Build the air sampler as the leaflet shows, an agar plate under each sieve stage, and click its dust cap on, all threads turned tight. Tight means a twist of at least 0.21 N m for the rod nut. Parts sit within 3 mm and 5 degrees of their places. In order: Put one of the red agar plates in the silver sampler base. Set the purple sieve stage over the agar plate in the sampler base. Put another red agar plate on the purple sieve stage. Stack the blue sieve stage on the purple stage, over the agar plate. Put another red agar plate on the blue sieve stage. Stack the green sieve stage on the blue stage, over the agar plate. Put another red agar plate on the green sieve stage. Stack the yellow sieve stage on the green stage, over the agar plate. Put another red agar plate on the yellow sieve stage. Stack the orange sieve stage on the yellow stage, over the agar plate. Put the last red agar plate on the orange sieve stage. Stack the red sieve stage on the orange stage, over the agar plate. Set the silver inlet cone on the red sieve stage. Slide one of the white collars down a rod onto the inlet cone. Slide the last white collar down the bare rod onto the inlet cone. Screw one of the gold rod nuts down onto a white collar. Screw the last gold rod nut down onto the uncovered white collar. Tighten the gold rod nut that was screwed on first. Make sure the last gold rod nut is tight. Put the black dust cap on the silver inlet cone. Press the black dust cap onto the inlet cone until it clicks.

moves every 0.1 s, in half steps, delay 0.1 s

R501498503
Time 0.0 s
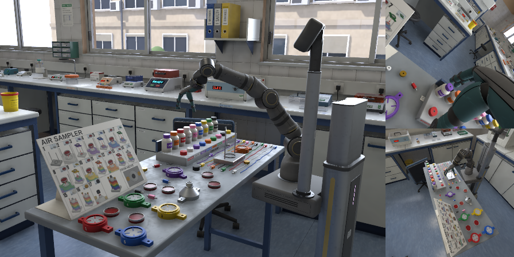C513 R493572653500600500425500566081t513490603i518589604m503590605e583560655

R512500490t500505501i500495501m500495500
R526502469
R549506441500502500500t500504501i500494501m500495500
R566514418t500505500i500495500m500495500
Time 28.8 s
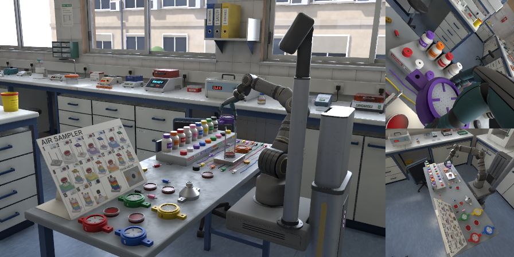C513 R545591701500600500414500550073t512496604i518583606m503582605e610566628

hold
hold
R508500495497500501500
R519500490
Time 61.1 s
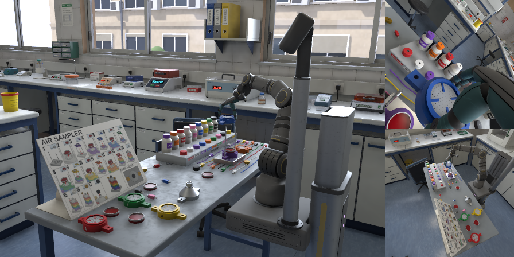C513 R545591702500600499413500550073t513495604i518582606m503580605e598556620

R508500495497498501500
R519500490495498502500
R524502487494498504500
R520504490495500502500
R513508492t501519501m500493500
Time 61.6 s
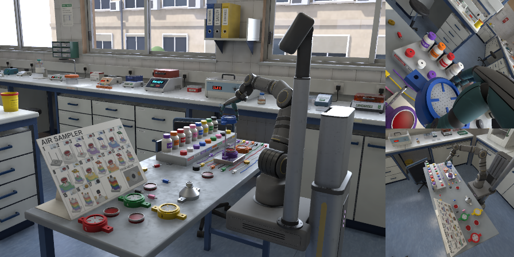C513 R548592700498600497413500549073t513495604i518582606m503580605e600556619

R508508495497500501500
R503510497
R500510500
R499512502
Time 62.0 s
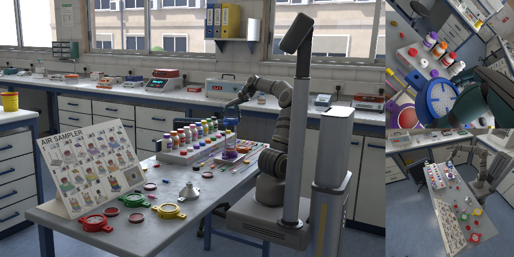C513 R549593699497600496413500549073t513495604i518582606m503580605e601556618

R499514502
R500510500
hold
hold
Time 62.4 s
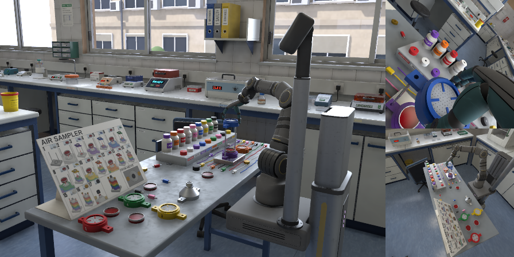C513 R549596699497600495413500549073t513495604i518582606m503580605e601556618

hold
R497514501
R497530501
R500550500
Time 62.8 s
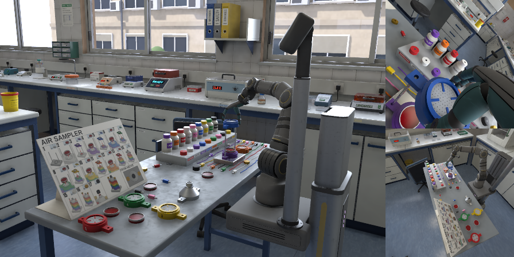C513 R549598699497600495413500549073t513495604i518582606m503580605e602556618

R500564500
R500572500
R498576499
R500576500t502518502
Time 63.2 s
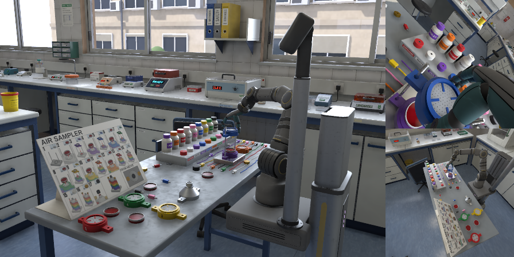C513 R549611699497600495413500549073t513495604i518582606m503580605e605557619

R500576500e508512513
R498576499e507512515
R498572499
R498556499
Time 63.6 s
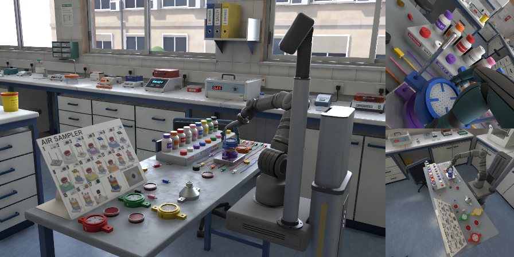C513 R549625699497600495413500549073t514495604i518582606m503580605e606560622

R500538500
R500522500
R500512500
R498506499
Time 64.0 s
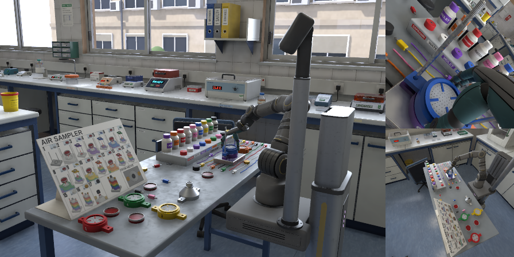C513 R549630699497600496413500549073t514495604i518582606m503580605e607561623

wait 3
Rt500509501i499494501m500497500
R500498500t501500500i500499500m500499500
Rt500499500i500501500m500501500
R500492500t500499500i500501500m500502500
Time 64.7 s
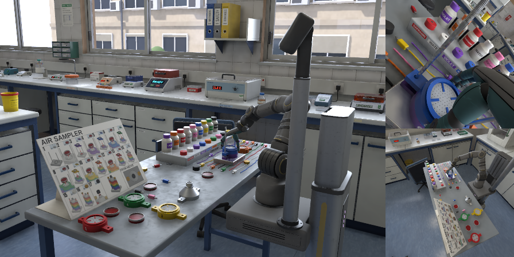C513 R549631699497600495413500549076t514493604i518583605m503581605e608561624

R498476499500502500500t500499500i500502500m500502500
R496454499500506500500t500498500i500502500m500503500
R491422488501518498500t500496499i500504499m500507500
R487400478501528498500
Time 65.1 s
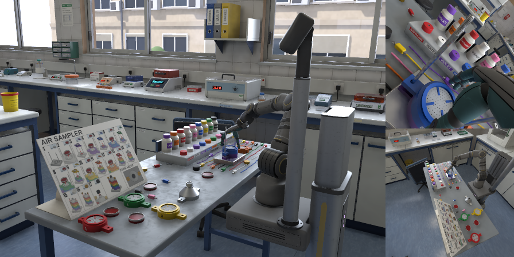C513 R549625699497600496414500551081t514491604i518586605m503584605e607560622

R478402460501530498500t499499500
R472422449501528498500i500502499
R466444441499526497500e457470419
R459460430497526497500m501500500e501488432
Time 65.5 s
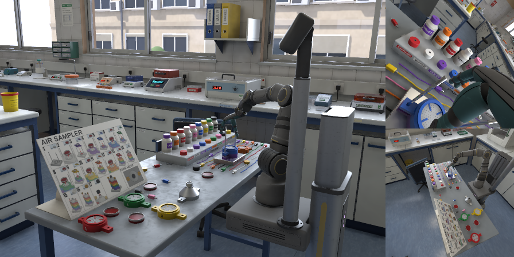C513 R544607690498600497426500568081t513490603i518586605m503589605e595550604

R455468420498528499500e532500441
R449474407500530500500e537504439
R441486393503534499500
R435502385501536498500
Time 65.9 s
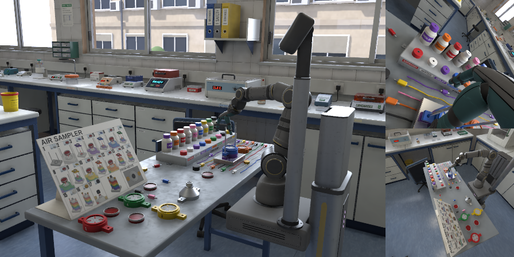C513 R537603677498600497438501579081t513490603i518585605m504589605e599550596

R433518380501538498500
R433536384501538498500
R439558393501538498500
R447582406501538498500
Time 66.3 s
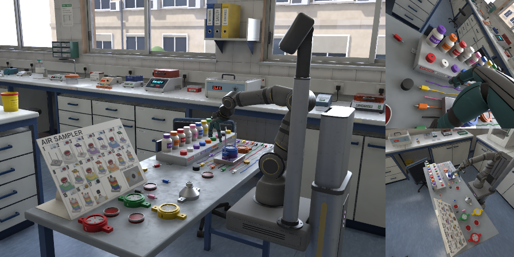C513 R525607656499600499458501591081t513490603i518585605m504589605e600550585

R460604428500538500500
R471612451500536500500
R482604472500532500500
R490580486500524500500
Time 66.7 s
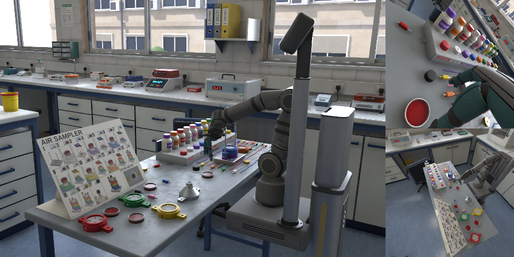C513 R519626643500600500481500598081t513490603i518585605m504589605e592549584

R496546494
R498518499
hold
hold
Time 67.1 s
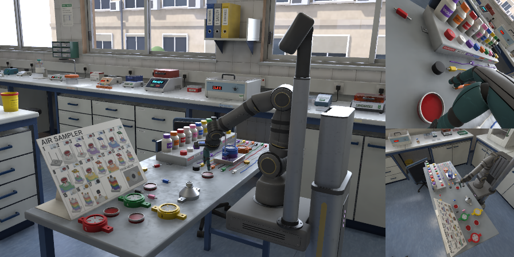C513 R518634642500600500488500599081t513490603i518585605m504589605e585548587

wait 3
R501500504
hold
R501500503500502500500
hold
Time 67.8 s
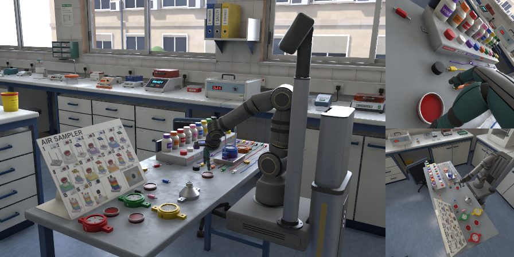C513 R518634642500600500489500599081t513490603i518585605m504589605e585548587

hold
hold
R499516502t500508501i500498500m500496500
R501532503t500509501i500497500m500495500
R501546503i500499500m500495500
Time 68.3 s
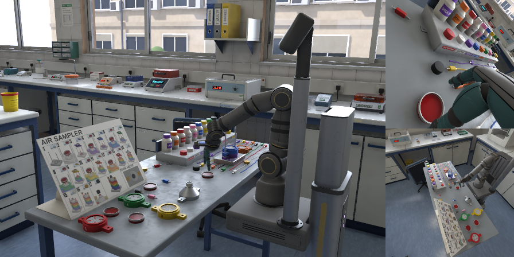C513 R518634642500600500489500599081t513492604i518584606m504588605e585548587

R499546502m500495500
R499538502i500503498m500495500
R499528502i500503498
Rt500503501i500505499m499500500
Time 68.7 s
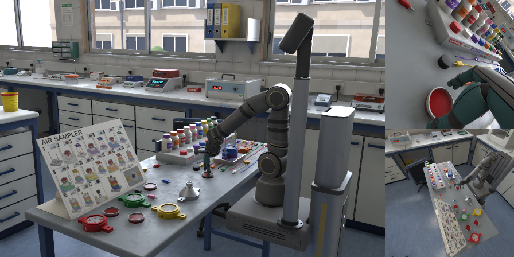C513 R518643642500600500489500599069t513499604i517579607m504581605e579547591

R500506500t500509501i500501500m500499500
Rt500499500i500503498
Ri500501499
Ri500502499
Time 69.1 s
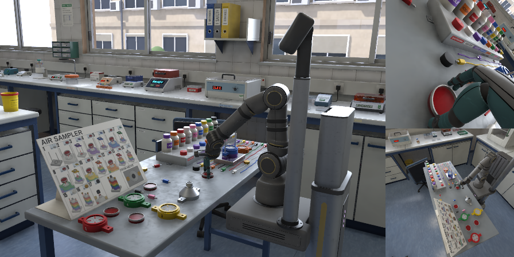C513 R518644642500600500489500599066t513502605i517581607m504580605e579547592

R499500502t500501500m500498500
Rt500504500m500495500
hold
Rt500504500i501508498m500495500
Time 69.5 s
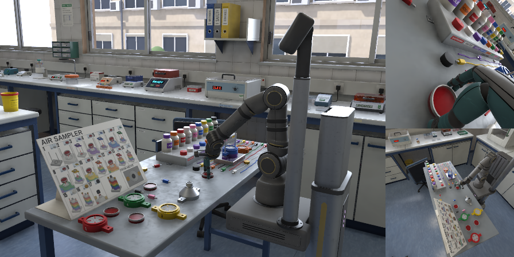C513 R518644642500600500489500599064t513502605i517579607m504577605e579547592

Rt500504500m500495500
Rt500504500m500495500
Rt500504500m500495500
Rt500504500m500495500
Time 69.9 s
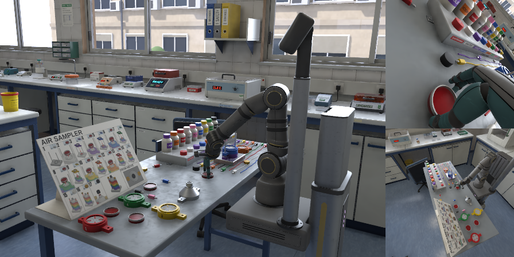C513 R518644642500600500489500599060t513506605i518587605m504571605e579547592

Rt500501500i500499500m499500500
Rt500505500i500496501m500499500
Rt500509500i499494502m500498500
Rt500510499i499494501m500496499
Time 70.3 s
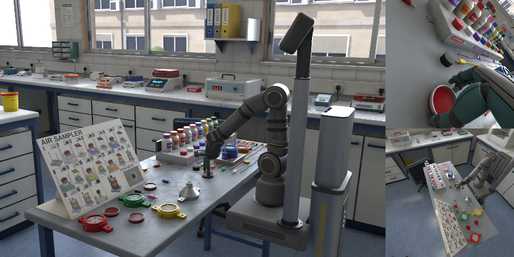C513 R518644642500600500489500599058t513507605i518584606m503571606e579547592

R499496502t500510499i500495501m500494499
R499478502500498500500i500496501m500492499
R501452503500496500500m501491498
R504416508500490500500t499508499i500498500
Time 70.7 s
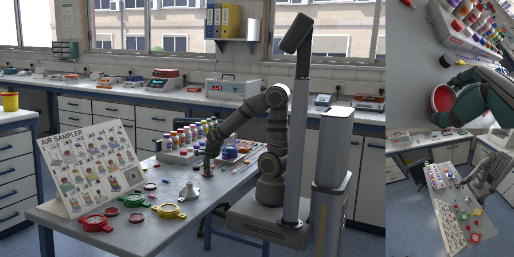C513 R518642642500600500489500599052t514510604i517578607m503572606e579547591

R506386513500484500500m501491499
R511370523500480500500
R516366531498478499500e565514479
R525372549498478499500e551512493
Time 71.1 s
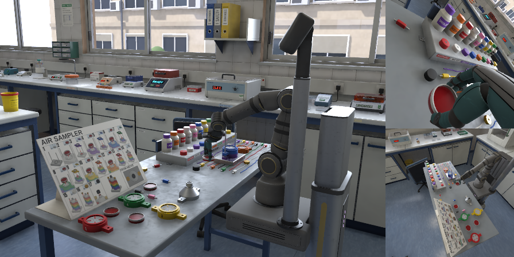C513 R519622645500600500479500598051t513510604i517577607m504571606e591549584

R534380564498478499500
R543394581501478498500
R549406594501478498500
R555424607501478498500
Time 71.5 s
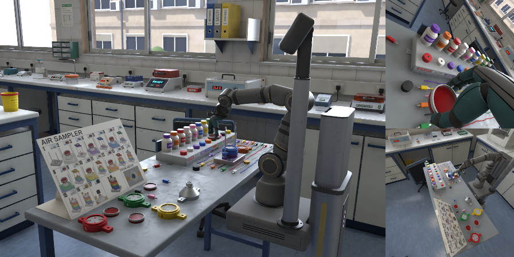C513 R526601657500600499466501594051t513510604i517577607m504571606e598550583

R561440614502478501500
R563456619502478501500
R566470624503478499500
R567484626501478498500
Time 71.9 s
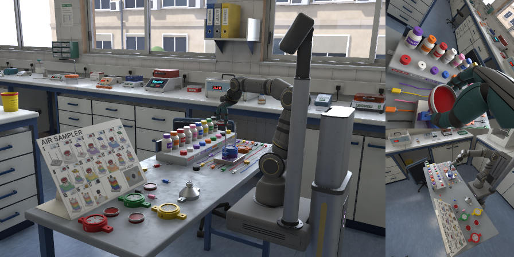C513 R537590677499600499453501588051t513510604i517577607m504571606e596549589

R565500621501478498500
R549542592503478499500
R529586560504478499500
R515620529502478501500
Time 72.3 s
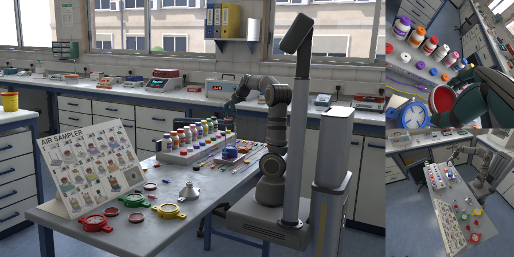C513 R547593696500600499441501581051t513510604i517577607m504571606e582548600

R507632511502480501500
R503620503502482501500
R500598500502486501500
R500560500500490500500
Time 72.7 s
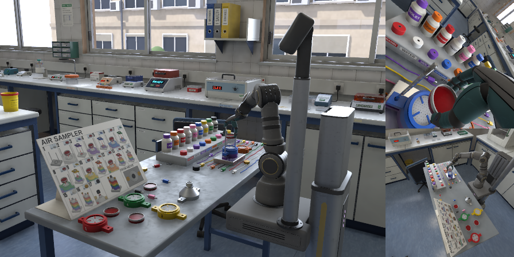C513 R549615698500600500432500573051t513510604i517577607m504571606e574549605

hold
hold
hold
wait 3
R498498499
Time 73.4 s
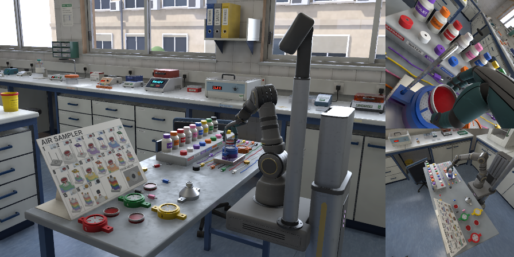C513 R549620698500600500430500571051t513510604i517577607m504571606e571550608

hold
hold
Rt498509499i500499500m500491498
hold
hold
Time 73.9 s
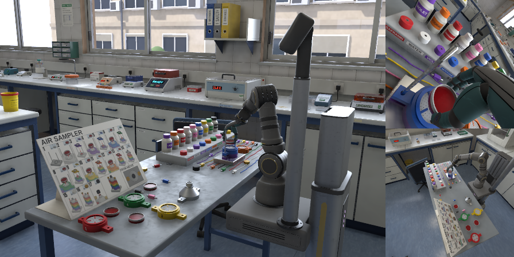C513 R549620698500600500430500571051t513510604i517576607m504571606e571550607

R501504498
R501508496
R501516496
R501524498
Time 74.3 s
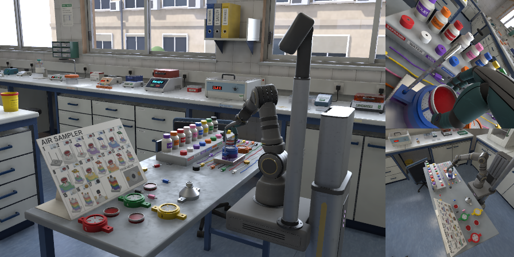C513 R549622698500600500430500571051t512510604i517576607m503571605e571550607

R499524502
R499520502
R499514502
R500510500
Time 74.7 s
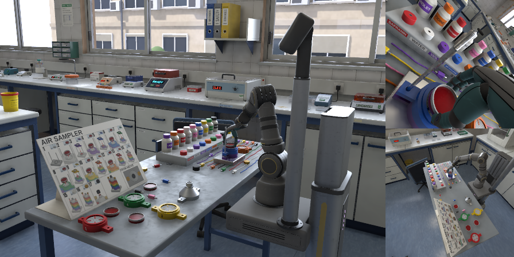C513 R549626698500600500430500571051t512510604i517576607m503571605e570550609

hold
R498502499
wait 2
R499502502t500505500m500496500
R499504502t500501500m501500500
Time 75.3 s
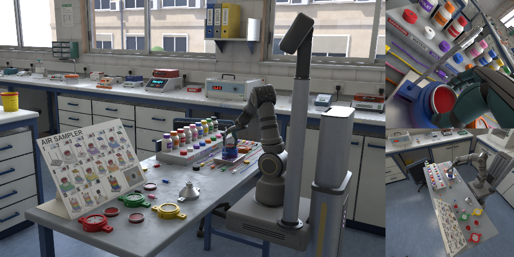C513 R549626698500600500430500571051t512510604i517576607m503571605e570550609

R499502502t500499500i500501500m500501500
Rt500499500i500502500m500502500
R500500500t500498500i500503500m500503500
R500498500t500497500i500503500m500504500
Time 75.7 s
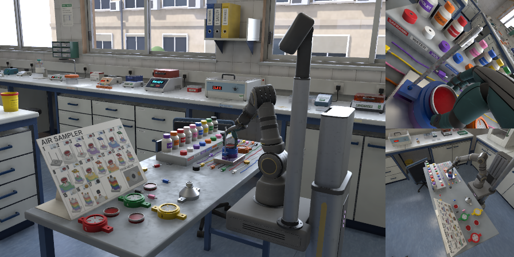C513 R549626698500600500430500571055t512508604i517578607m503573605e570550609

R500494500t500488500i500506499m500512500
R499486502t500484499i500507498m500518500
R499472502t501486499i500507498m500513500
R498454499m500506500
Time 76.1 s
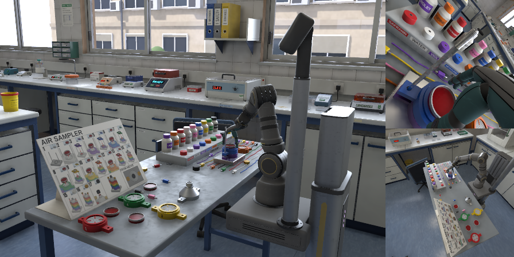C513 R549624698500600500430500571081t512492604i518585606m503589605e571550608

R492422493500494500500
R483398481500488500500i500502499
R459410449500476500500m500499500
R433440416500464500500
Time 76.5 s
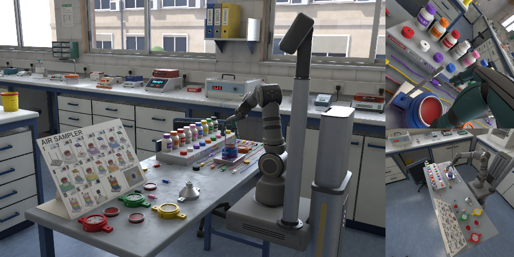C513 R546609694500600500425500566081t513490603i518586605m503590605e577548603

R414470392500456500500i500503499
R409484386500454500500
R408494384498454499500e554504481
R406498385498454499500
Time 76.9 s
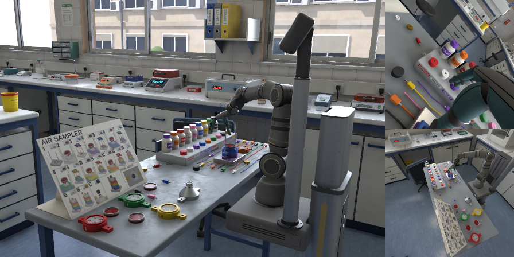C513 R532605677500600501411500546081t513490603i518588605m503590605e587548597

R406500385498454499500
R407502386499454502500
R408504384497454501500
R408504384497452501500
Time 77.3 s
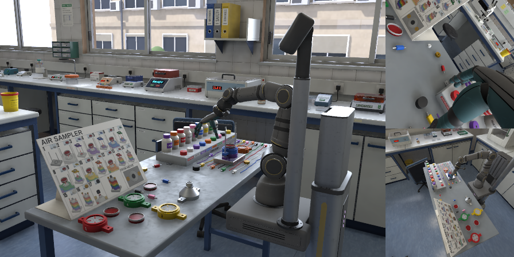C513 R515605656500600501402500519081t513490603i518588604m503590605e592548595

R407506386498452499500
R407506386499454502500
R407508386499454502500
R407510386499454502500
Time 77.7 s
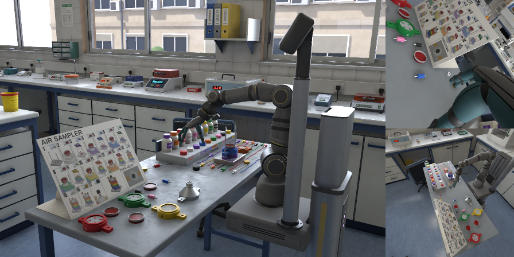C513 R498606635500600500401500489081t513490603i518588604m503590605e588548597

R407512386498454499500
R407514386500454500500
R407518386499454502500
R409520386499454502500
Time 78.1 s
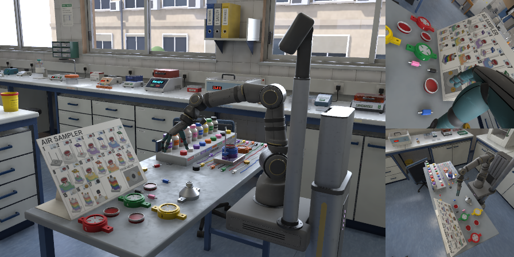C513 R481608614501600501408501461081t513490603i518588604m503590605e576548596

R409524386497454501500
R409528388497456501500
R410536389499456502500
R414544392499454502500
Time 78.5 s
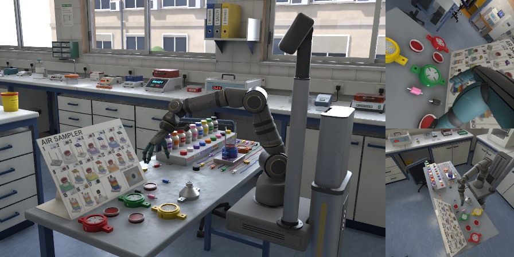C513 R464613593501600500423501436081t513490603i518588604m503590605e559551594

R418558398499454502500
R425572409499456502500
R444580433499462502500e416570485
R464576459499470502500e438558488
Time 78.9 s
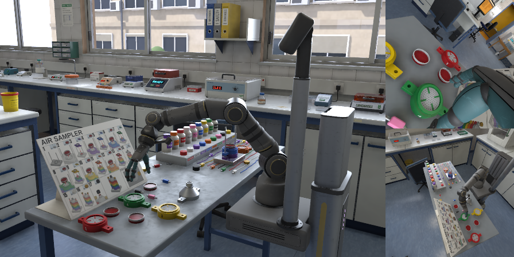C513 R449626573500600501446501416081t513490603i518588604m503590605e537565590

R483552483499482502500
hold
R499504502500498500500
hold
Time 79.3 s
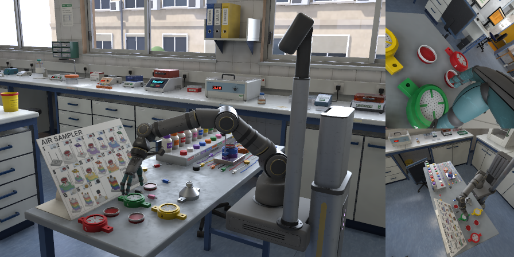C513 R446632570500600500454500411081t513490603i518588604m503590605e532570589

R501498503
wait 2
R503498503
hold
R503498503
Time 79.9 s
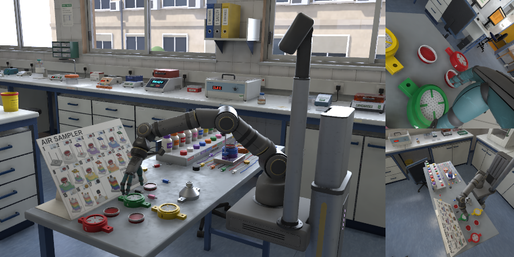C513 R446632570500600501454501411081t513490603i518588604m503590605e532570589

hold
hold
R499514502
R497530501498498499500
R499544502
